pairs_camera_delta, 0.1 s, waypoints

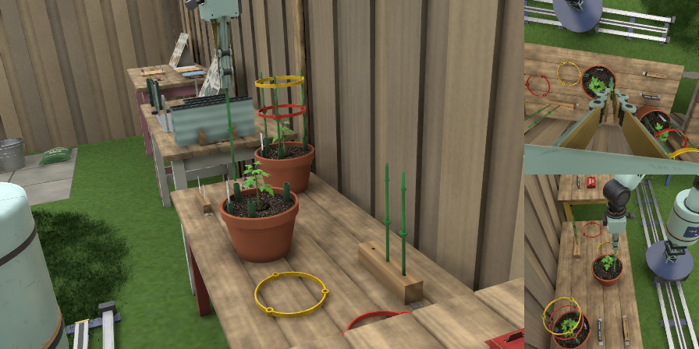R -101 -264 1287, 8 94 34, -31 -30 90, 6. Base. Camera 699, -8 -93 -35

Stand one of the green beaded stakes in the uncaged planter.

position x=+2 y=+13 z=+5 rotation rx=+0.2 ry=+0.1 rz=+0.0 grip=-6 | base forward=+0 left=+0 turn_left=+0.0
